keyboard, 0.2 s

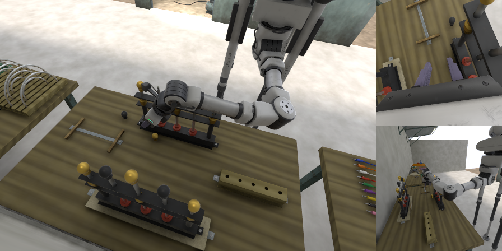R -128 556 462, -50 84 23, 40 -1 92, 40. Base. Camera 1556, 4 78 62, 100 -5 0

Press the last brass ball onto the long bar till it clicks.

> d5 f14 w2 i1 e8 j2
